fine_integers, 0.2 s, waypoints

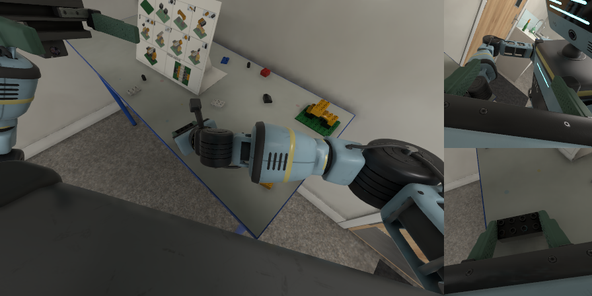R 495 214 45, 52 65 -55, 79 -62 0, 62. L 377 223 361, -16 -98 -7, -94 13 33, 110. Base. Camera 209 18 453, 52 14 -84, 26 -97 0
49488,21407,4527,-22102,-10767,-11850,6215,37672,22320,36066,13051,-10955,8127,11000,0,0,0

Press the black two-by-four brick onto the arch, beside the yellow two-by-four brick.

50361,20088,8528,-22104,-10779,-11832,5218,37664,22308,36068,13053,-10957,8127,11000,-2,-10,0
